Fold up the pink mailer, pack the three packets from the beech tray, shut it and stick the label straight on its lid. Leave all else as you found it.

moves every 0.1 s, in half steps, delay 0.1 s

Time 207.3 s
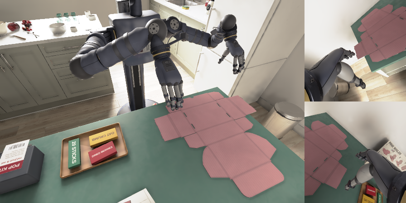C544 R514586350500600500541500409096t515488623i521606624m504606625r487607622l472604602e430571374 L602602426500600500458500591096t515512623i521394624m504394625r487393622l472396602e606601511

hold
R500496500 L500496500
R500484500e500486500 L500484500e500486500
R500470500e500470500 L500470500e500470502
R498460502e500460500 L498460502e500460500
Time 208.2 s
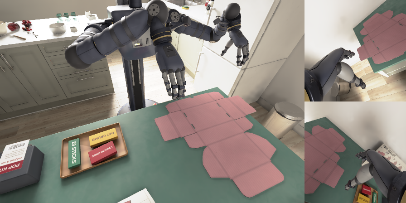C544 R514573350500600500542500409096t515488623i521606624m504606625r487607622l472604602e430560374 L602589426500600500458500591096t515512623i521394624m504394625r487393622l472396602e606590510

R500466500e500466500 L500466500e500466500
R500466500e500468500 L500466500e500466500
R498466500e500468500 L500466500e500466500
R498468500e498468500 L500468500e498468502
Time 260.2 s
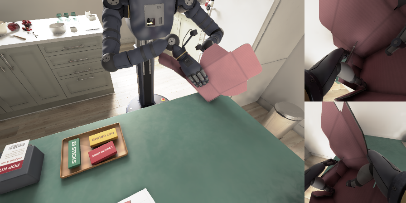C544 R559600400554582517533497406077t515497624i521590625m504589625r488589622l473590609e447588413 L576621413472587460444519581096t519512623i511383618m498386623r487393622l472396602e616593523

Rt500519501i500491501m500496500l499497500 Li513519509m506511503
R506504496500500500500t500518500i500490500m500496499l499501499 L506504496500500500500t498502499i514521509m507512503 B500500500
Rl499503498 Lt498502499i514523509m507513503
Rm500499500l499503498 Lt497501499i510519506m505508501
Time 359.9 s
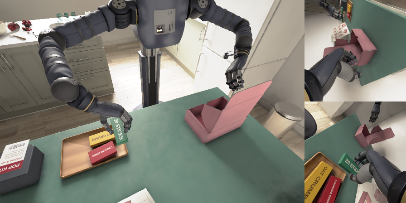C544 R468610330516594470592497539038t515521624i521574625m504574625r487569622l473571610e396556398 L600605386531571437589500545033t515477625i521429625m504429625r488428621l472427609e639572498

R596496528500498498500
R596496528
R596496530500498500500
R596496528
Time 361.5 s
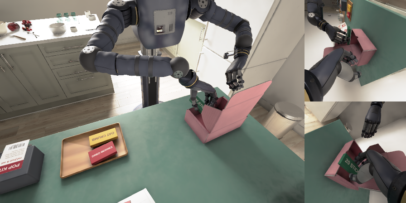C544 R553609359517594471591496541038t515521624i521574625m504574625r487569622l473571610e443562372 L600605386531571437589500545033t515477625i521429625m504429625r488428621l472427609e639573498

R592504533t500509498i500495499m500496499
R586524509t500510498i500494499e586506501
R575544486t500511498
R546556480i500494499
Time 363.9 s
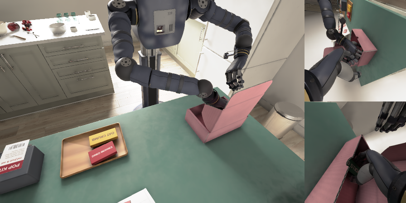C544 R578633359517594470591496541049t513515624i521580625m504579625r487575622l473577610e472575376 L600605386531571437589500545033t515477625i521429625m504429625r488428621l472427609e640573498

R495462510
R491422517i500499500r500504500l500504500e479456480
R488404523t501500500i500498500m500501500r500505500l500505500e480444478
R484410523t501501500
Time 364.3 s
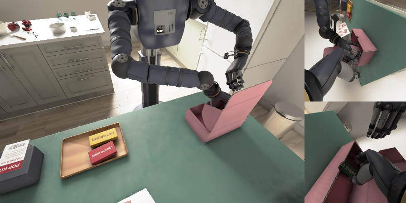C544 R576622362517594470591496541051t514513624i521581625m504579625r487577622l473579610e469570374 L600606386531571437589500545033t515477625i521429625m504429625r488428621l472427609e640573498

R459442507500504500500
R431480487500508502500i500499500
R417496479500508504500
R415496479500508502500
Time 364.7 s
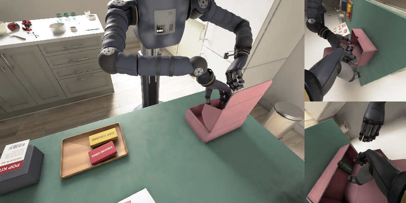C544 R565611362515594469593497538050t515514624i521580625m504579625r487580622l473581610e459563371 L600606386531571437589500545033t515477625i521429625m504429625r488428621l472427609e639573498

R419496480500508502500
R421496482500510504500
R421496482500510504500e429484510
R419496480500510502500t500496500i500504500m500504500r500504500l500505500e429482514
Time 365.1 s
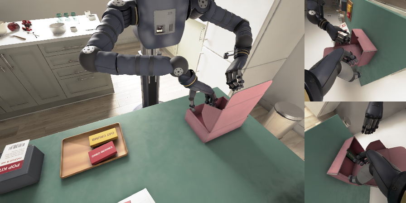C544 R547610357511594467595499531050t515514624i521579625m504579625r487580622l473581610e443562372 L600605386531571437589500545033t515477625i521429625m504429625r488428621l472427609e639572498

R417496481500520500500t500493500i500507500m500506500r500507500
R417496483500532500500i500506500
R417494483500536500500l500502500
R419496484500538500500
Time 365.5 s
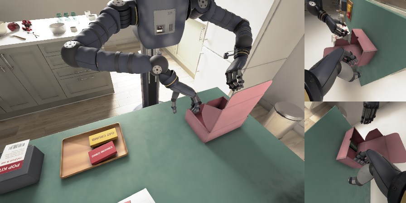C544 R528609353505594466599499513062t515508624i521586625m504585625r487586622l473587610e426559377 L600605386531571437589500545033t515477625i521429625m504429625r488428621l472427609e639572498

R419504486500538500500
R417510483500538500500
R417512483500536500500l500501499
R417512483500536500500
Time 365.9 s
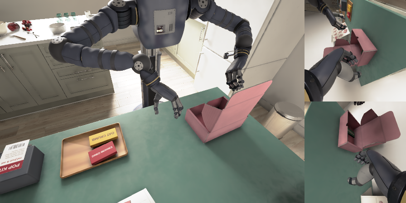C544 R509610349496594466599499484063t515508624i521586625m504585625r487586622l473588610e411559385 L600605386531571437589500545033t515477625i521429625m504429625r488428621l472427609e639572498

R417512483500538500500l500501500
R419510484500538500500
R419510484498536500500
R417512483498536500500
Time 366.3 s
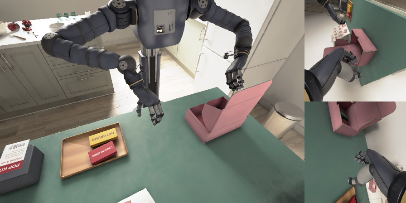C544 R491613345487594468590498456063t515507624i521586625m504585625r487586622l473589609e400558394 L600605386531571437589500545033t515477625i521429625m504429625r488428621l472427609e639572498

R417512483500538500500l499501500
R417512483500538500500
R417512481500536500500
R419512482500536500500
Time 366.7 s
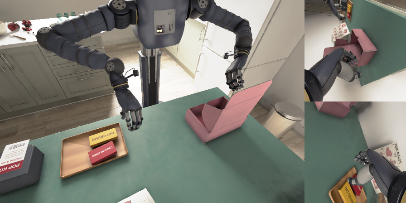C544 R471615342479594473574497432063t515507624i521586625m504585625r487586622l472590609e392555402 L600605386531571437589500545033t515477625i521429625m504429625r488428621l472427609e639572498

R417512483500538500500
R417512481500538500500
R417512481498536500500
R423510484498534500500
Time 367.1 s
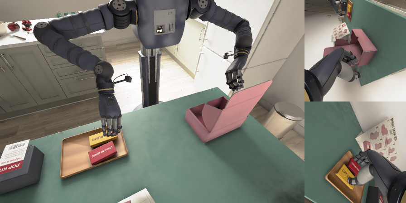C544 R453618338472594480551497414063t515507624i521586625m504585625r487586622l472590609e387552408 L600605386531571437589500545033t515477625i521429625m504429625r488428621l472427609e639572498

R453506490500522500500
R486502497
R500500500
hold
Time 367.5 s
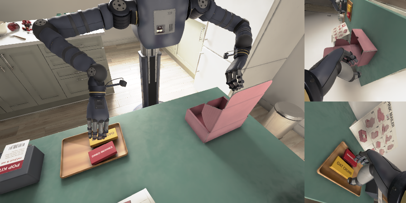C544 R444619336470594483539496408063t515507624i521586625m504585625r487586622l472590609e386550411 L600605386531571437589500545033t515477625i521429625m504429625r488428621l472427609e639572498

R498504500t500503500i500497500m500498500r500497500l501497500
R484526495t501505500i500498500m500499500l501496500
R473548490t500503500i500497500m500498500l500499500
R481550492t500504500i500498500l499501499
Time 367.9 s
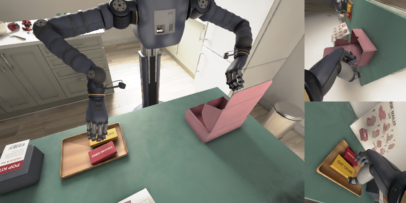C544 R442623335470594483540496408058t515511624i521584625m504584625r487584622l474584611e386550411 L600605386531571437589500545033t515477625i521429625m504429625r488428621l472427609e639572498

R494538498t500499500i500499500l499502499
R500526500t500499500l499502498
R500516502l499503498
R500512504
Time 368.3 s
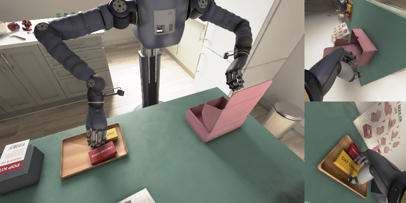C544 R440631334470594483540496408057t515511624i521582625m504583625r487584622l473583610e386553410 L600605386531571437589500545033t515477625i521429625m504429625r488428621l472427609e639572498

R498510506
R498508504
hold
Rt501504500i500496500m500496500r500496500l500495500
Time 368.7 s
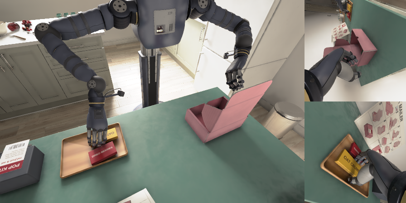C544 R440632335470594483540496408056t514511624i521583625m504583625r487584622l473585609e387553410 L600605386531571437589500545033t515477625i521429625m504429625r488428621l472427609e639572498

Rt501511500i500488500m500488500r500488500l500488500
Rt501503500i500499500m501500500r500494500l500495500
Rt501507500i500497500m500500499r500496500l500497500
Rt501511499i500497499m500500499
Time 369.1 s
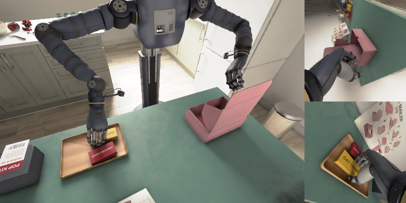C544 R440632335470594483540496408048t514515624i521578626m504579626r487575622l473577609e387553410 L600605386531571437589500545033t515477625i521429625m504429625r488428621l472427609e639572498

Ri500495500
R498500500t502511499i500493499m500496500r500498500l500498500
R498480500i500492499
R500458500i500491499m500495500r500498500
R502444500t501511498i500492499m500496499l500499500
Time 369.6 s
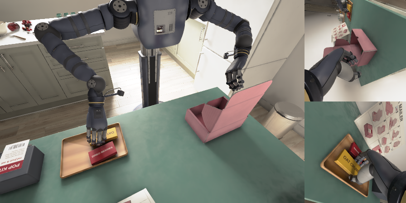C544 R440631335470594483540496408045t515518624i521578625m504578625r487574622l473575609e386552411 L600606386531571437589500545033t515477625i521429625m504429625r488428621l472427609e639572498

R500446502
R500466500
hold
hold
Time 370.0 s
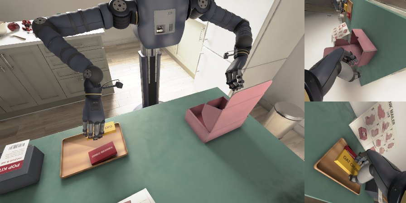C544 R440621335470594483540496408045t515517624i521578625m504578625r487572622l473575609e385549413 L600605386531571437589500545033t515477625i521429625m504429625r488428621l472427609e639572498

hold
R528486506500484500500
R555470510500468500500
R565464511500462500500
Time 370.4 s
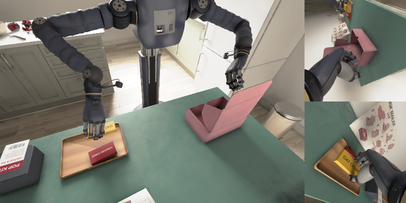C544 R442620336471594482544496410045t515517624i521578625m504578625r487572622l473574609e385549413 L600605386531571437589500545033t515477625i521429625m504429625r488428621l472427609e639572498

R565466509500462500500
R565470509500462500500t499511498
R563474511500464498500e507498483
R563484511500464498500
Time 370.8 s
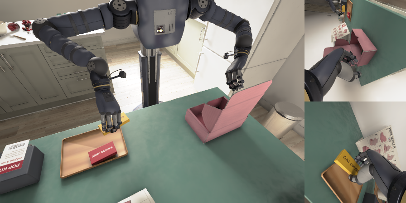C544 R457612338477594474568496427045t515517624i521578625m504578625r487572622l473574609e386550411 L600605386531571437589500545033t515477625i521429625m504429625r488428621l472427609e639572498

R563492509500462500500
R563498511500462500500
R561498509500464500500
R561498509500464500500
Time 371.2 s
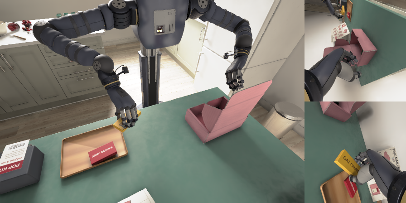C544 R472610340486594469586496450045t514517624i521578625m504578625r487573622l473574609e389551406 L600605386531571437589500545033t515477625i521429625m504429625r488428621l472427609e640573498

R563496509500462498500
R563496509500462498500
R563496509500464500500
R563498509500464500500t502511498
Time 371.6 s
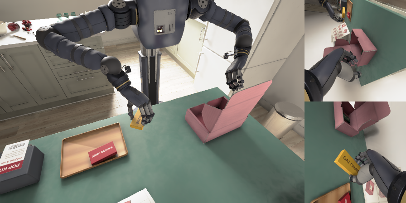C544 R486609342496594466597496476045t514517624i521578625m504578625r487573622l473574609e395554399 L600605386531571437589500545033t515477625i521429625m504429625r488428621l472427609e640573498

R563498509500462500500
R561496509500462500500
R561496509500464500500e543508463
R563498509500464500500e545506463
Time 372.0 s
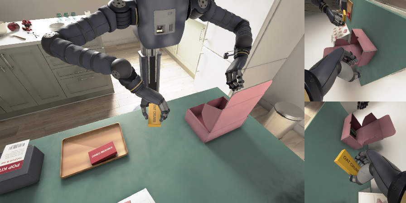C544 R501609344505594466600496505045t515517624i521578625m504578625r487573622l473574609e403557391 L600605386531571437589500545033t515477625i521429625m504429625r488428621l472427609e640573498

R563496509500462500500
R563498511500464500500
R567496511500468498500
R579498522500480498500
